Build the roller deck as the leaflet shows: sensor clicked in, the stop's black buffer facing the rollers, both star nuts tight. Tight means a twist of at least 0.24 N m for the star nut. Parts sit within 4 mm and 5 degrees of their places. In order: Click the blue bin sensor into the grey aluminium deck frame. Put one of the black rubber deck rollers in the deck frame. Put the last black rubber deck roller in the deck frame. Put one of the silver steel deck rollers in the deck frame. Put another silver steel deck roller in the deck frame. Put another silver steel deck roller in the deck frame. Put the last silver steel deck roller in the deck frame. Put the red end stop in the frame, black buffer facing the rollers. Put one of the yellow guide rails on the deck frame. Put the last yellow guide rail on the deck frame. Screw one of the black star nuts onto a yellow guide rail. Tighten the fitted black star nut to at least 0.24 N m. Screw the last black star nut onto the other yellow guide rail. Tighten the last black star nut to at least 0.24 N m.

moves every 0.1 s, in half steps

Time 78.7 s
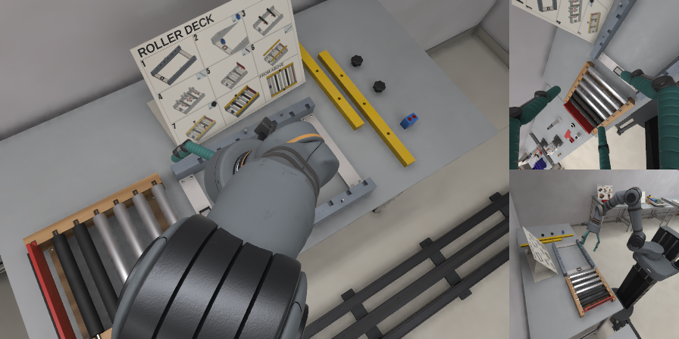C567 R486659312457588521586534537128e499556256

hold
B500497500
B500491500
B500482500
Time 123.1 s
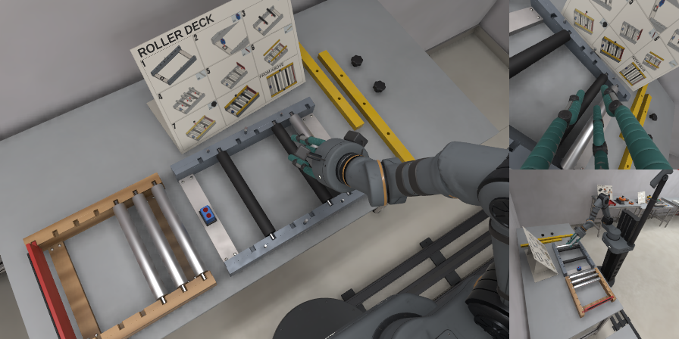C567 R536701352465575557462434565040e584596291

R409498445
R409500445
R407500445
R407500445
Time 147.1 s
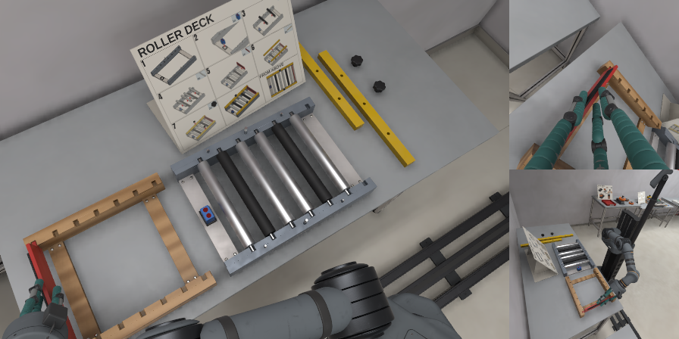C567 R404708270465574557463433564028e483633245

R500500500
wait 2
R500500500502500500485
hold
R500500500500500500500
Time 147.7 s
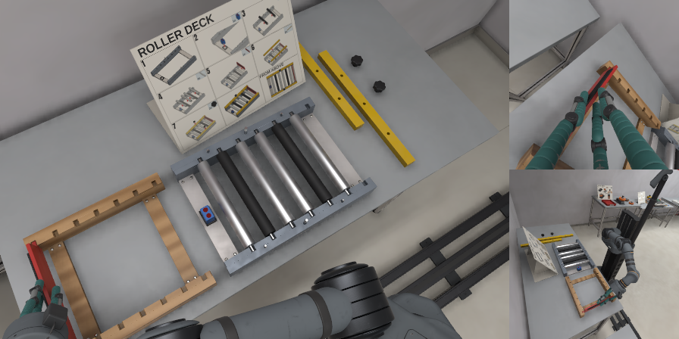C567 R404708270465573558463432563021e483633244

R500500500
hold
hold
R502484502500500500492
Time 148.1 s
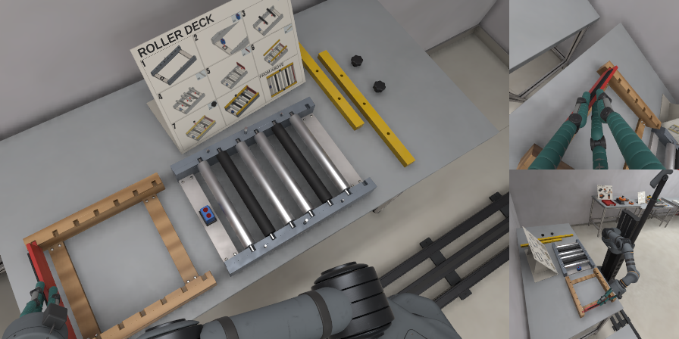C567 R404708270465574558463432563016e483633244

R505456503500500500492
R522436515500500500492
R557442532
R582458551e568438549
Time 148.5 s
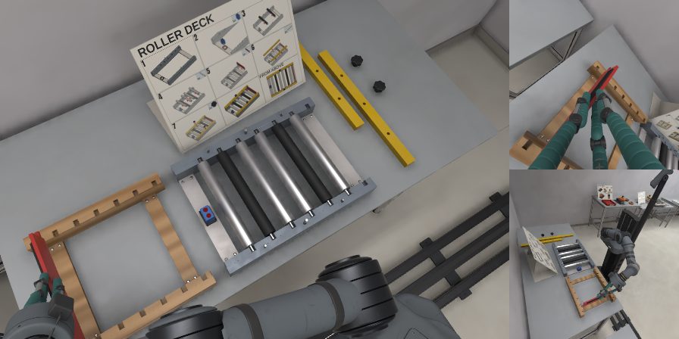C567 R412697275464573558463432563015e490623248

R591478557e577448553
R596490559
R595496557
R595498555
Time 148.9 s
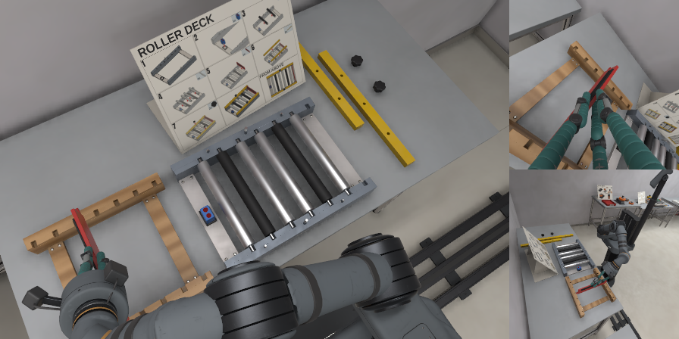C567 R433695288463573557463432563015e507612260

R597500557
R597498559
R595498557
R595498557
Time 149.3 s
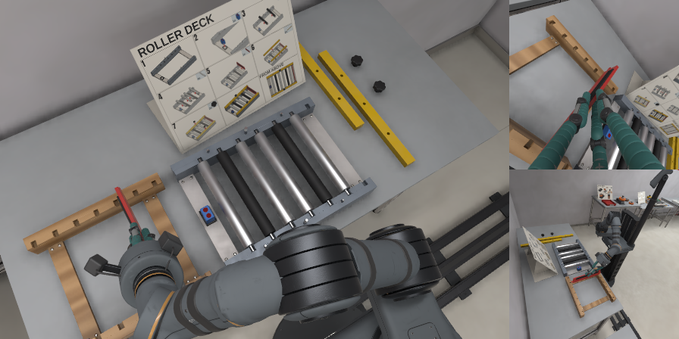C567 R454695300464573557463432563015e523604268

R595498557e574476534
R595498557e578480533
R597498555e573476530
R595500555e571476528
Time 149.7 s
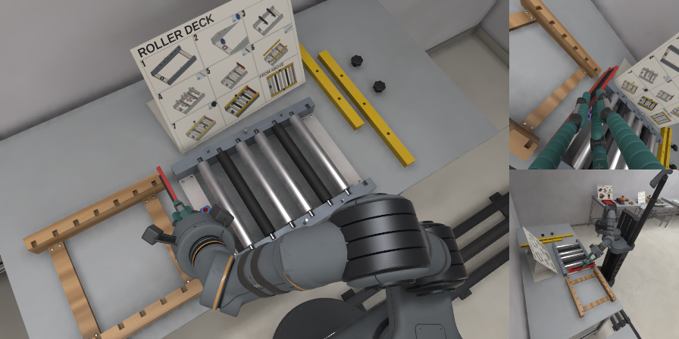C567 R475694313464573558463432563015e540598276

R595500557
R595500557
R595498555
R595498555
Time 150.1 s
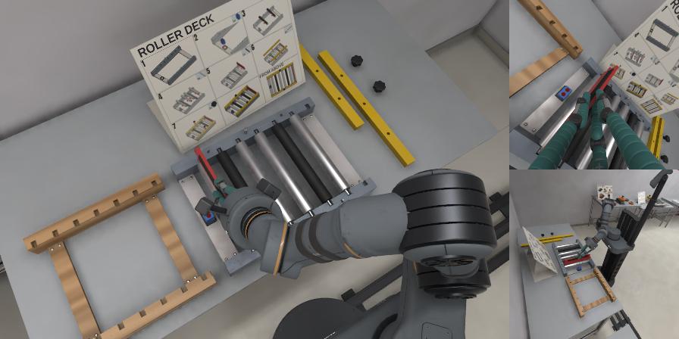C567 R496694326464573558463432563015e556594281

R595498557
R595498557
R595500557502502498500
R595498557
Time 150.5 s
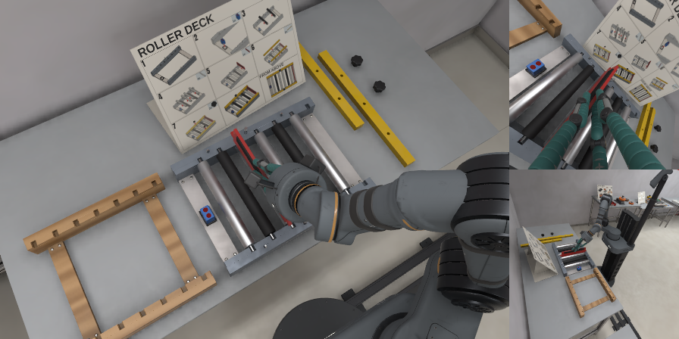C567 R517695338465573558463432563015e572592285

R593498555
R595498555
R595498557
R595498557
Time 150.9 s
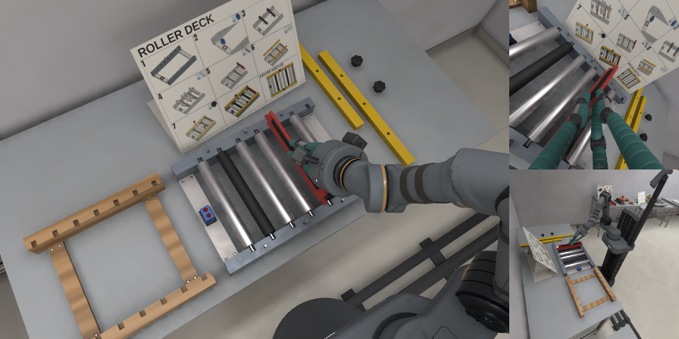C567 R537694351465573558463432563015e587591287

R593498555
R591498553
R591500553
R579504545
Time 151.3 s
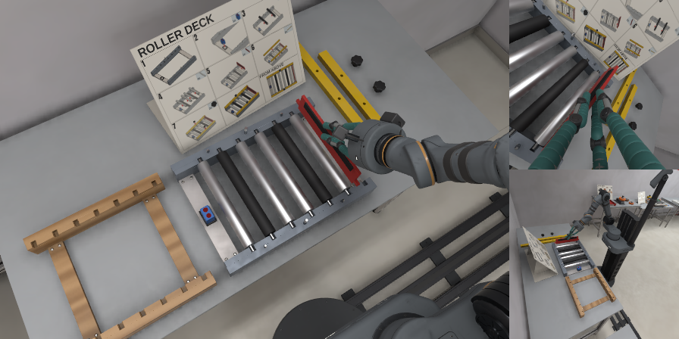C567 R558695363465573558463432564015e599593289

R557510532
R531514518
R513514508
R502512502
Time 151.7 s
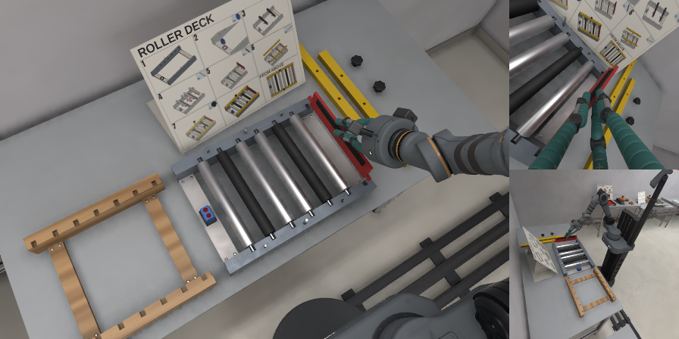C567 R564698367465573559463432563015e602594294

hold
R500500498
hold
hold
hold
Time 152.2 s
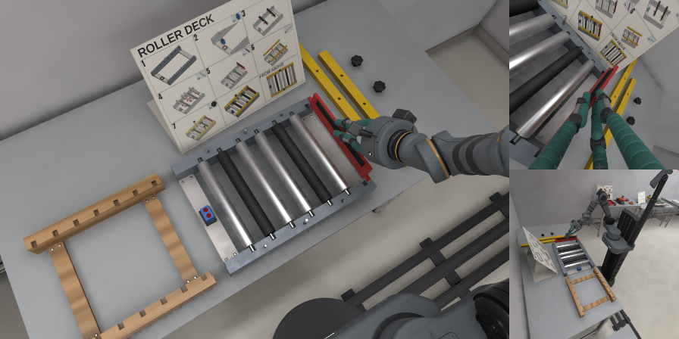C567 R564699367465573559463432563015e602595294

R498504500498498500500
R498510500
R500520502498500498500
R500526500
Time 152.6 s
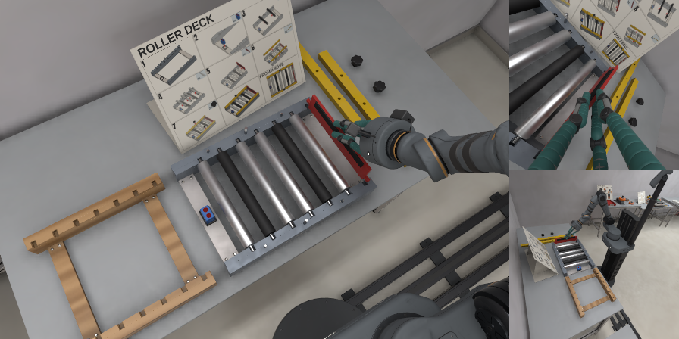C567 R563701367465574557462433564015e601596297

R500524500
R502520500
R502518498
R500514498
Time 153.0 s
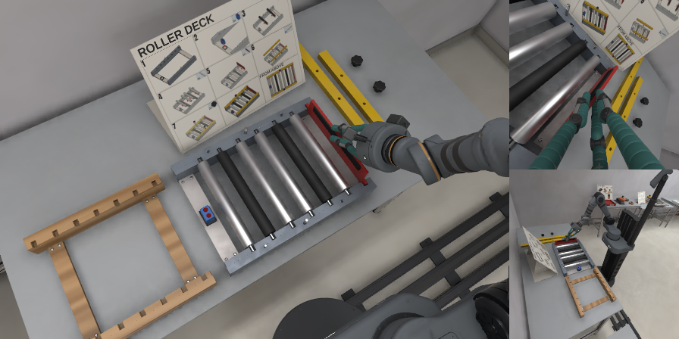C567 R563707367465574557462433564015e600599300

R500508498e502510500
hold
R500500498
hold
